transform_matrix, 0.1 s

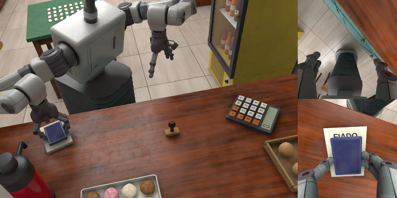R 303 -482 31, 0 1 -100, 44 90 1, 65, tips 0 -41 145, 12 41 147, -12 41 147. L 490 -3 108, 0 0 -100, 0 -100 0, 126, tips 0 75 145, 12 -74 147, -12 -74 147. Camera 1016 -754 791, -46 56 -69, 82 57 -8
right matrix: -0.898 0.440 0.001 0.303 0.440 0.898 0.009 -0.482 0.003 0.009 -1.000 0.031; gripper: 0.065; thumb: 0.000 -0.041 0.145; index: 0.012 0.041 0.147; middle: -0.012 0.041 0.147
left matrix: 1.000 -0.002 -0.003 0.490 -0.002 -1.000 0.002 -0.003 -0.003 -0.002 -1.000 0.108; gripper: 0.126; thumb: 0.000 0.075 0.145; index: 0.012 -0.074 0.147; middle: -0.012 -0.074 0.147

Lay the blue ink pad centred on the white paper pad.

right matrix: -0.898 0.440 0.001 0.302 0.440 0.898 0.009 -0.482 0.003 0.008 -1.000 0.030; gripper: 0.050; thumb: 0.000 -0.034 0.145; index: 0.012 0.035 0.146; middle: -0.012 0.035 0.146
left matrix: 1.000 -0.002 -0.004 0.490 -0.002 -1.000 0.002 -0.003 -0.004 -0.002 -1.000 0.108
